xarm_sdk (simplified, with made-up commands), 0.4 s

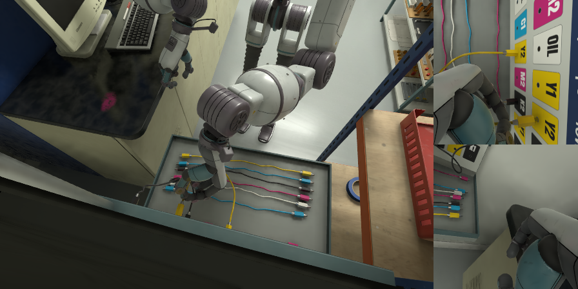R 530 -160 963, 0 -3 -100, 96 -27 1, 17, tips 24 32 133, 25 84 136, 9 54 93. L 888 96 1003, 77 -49 -41, 16 -48 87, 0, tips 25 -49 135, 28 -66 136, 9 -56 78. Base. Camera 947 270 1539, -38 -28 -88, -48 88 -7
right.set_servo_cartesian([530.3, -160.2, 963.0, 179.7, 1.8, 74.3])
right.set_gripper_position(119)
right.move_thumb(24.3, 32.2, 133.5)
right.move_index(25.3, 84.3, 135.7)
right.move_middle(8.7, 54.2, 92.7)
left.set_servo_cartesian([888.0, 95.7, 1002.9, 115.3, -16.7, 49.7])
left.set_gripper_position(0)
left.move_thumb(24.6, -48.8, 135.0)
left.move_index(27.5, -66.0, 136.1)
left.move_middle(8.7, -55.8, 77.9)
base.move(0.0, 0.0, 0.0)

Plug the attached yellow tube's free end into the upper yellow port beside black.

right.set_servo_cartesian([530.2, -160.2, 963.1, 179.7, 1.8, 74.3])
right.set_gripper_position(123)
right.move_thumb(24.3, 32.1, 133.5)
right.move_index(25.0, 84.3, 135.6)
right.move_middle(8.8, 54.2, 92.9)
left.set_servo_cartesian([893.9, 96.9, 1002.8, 115.3, -16.7, 49.7])
left.move_thumb(26.7, -63.9, 126.0)
left.move_index(30.8, -52.9, 128.0)
left.move_middle(8.7, -55.8, 77.2)
